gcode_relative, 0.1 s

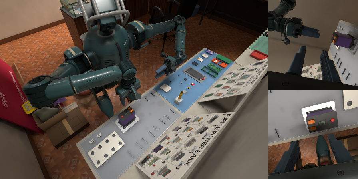R 363 -120 195, 0 0 -100, 1 -100 0, 60. L 348 104 214, 1 -100 0, 0 0 -100, 30. Base. Camera 669 -351 778, -46 40 -79, 66 75 0

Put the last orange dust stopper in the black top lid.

G4 P0
